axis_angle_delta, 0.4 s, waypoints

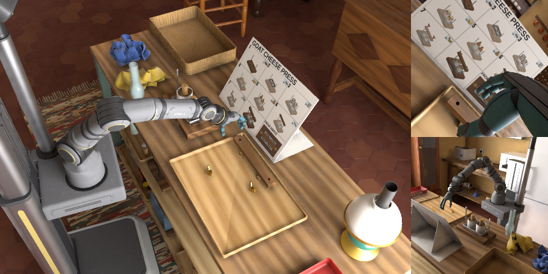R 594 -24 923, 9 3 -100, 98 19 10, 60, tips 13 3 105, 18 76 105, 3 76 105. Camera 149 -1021 2084, 22 63 -74, 95 -32 1

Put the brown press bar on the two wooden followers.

position: 4.7 -7.6 -5.6; rotation: 0.12 -0.64 -0.76 3.8; gripper: 6.1; thumb: 0.0 0.0 0.0; index: 0.0 0.0 0.0; middle: 0.0 0.0 0.0
